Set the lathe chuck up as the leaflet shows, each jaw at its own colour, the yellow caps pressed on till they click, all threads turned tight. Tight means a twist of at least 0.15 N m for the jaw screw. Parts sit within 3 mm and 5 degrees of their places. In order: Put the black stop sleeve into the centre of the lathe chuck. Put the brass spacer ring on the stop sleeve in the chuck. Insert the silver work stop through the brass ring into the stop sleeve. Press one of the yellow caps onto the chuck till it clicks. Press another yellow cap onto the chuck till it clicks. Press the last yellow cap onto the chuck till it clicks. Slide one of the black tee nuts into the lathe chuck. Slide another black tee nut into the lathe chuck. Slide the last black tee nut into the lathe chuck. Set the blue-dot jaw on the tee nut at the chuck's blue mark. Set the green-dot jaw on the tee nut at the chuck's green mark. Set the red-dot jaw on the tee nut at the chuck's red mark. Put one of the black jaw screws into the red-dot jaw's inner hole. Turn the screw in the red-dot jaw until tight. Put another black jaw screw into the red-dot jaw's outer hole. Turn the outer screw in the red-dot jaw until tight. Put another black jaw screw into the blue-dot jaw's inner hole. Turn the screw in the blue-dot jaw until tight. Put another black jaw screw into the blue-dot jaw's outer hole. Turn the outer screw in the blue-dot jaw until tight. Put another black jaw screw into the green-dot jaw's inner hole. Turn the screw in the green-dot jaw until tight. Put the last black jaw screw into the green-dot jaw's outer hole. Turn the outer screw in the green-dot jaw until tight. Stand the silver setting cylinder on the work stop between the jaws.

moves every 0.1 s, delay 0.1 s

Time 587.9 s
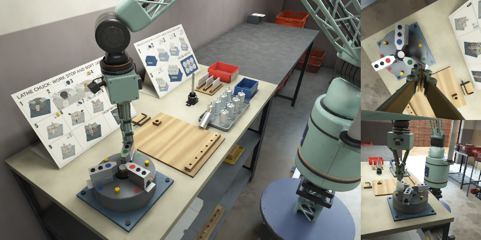C536 R456638412500600500448500586000e555494439

R500500500500459500500
R500500500499458500500
R500500500499458500500
R500500500500459500500
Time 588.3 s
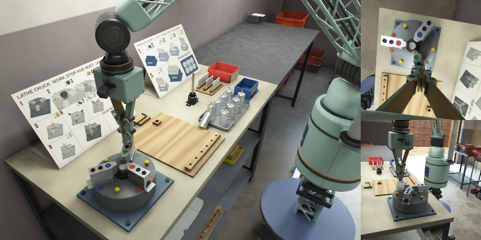C536 R456638412500600500409500540000e555494439

R500500500500459500500
R500500500500459500500
R500500500500459500500
R500500500500459500500
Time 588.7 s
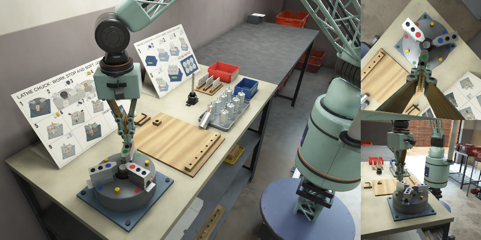C536 R456638412500600500401500489000e555494439

R500500500500458500500
R500501500500458500500
R500500500500459500500
R500500500500459500500
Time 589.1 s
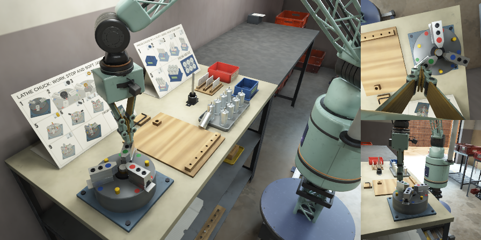C536 R456638412500600500430500428000e555494439

R500500500499458500500
R500500500499459500500
R500502500500471500500
R500504500
